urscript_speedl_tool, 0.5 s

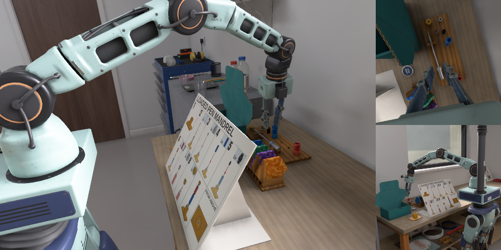R 272 371 847, 3 97 25, 98 -7 17, 30. Base. Camera 501, -4 39 92, 100 9 0

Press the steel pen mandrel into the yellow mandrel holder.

speedl(in_tool([0.005, -0.008, 0.037, 0.00, -0.15, -0.07]), a=5)
rq_move(199)
set_base([0.000, 0.000, 0.000])
